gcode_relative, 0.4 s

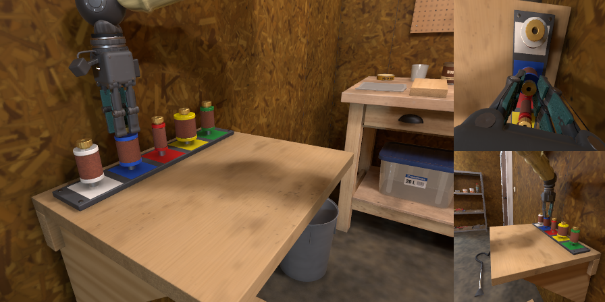R 966 -335 996, 1 0 -100, 81 -59 1, 26. Base. Camera 631 208 1165, 19 -91 -37, -98 -19 -4

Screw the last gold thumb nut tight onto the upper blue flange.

G91 G1 X0.2 Y-0.7 Z-0.2 A0.1 B-0.1 C-45.1 S16.5
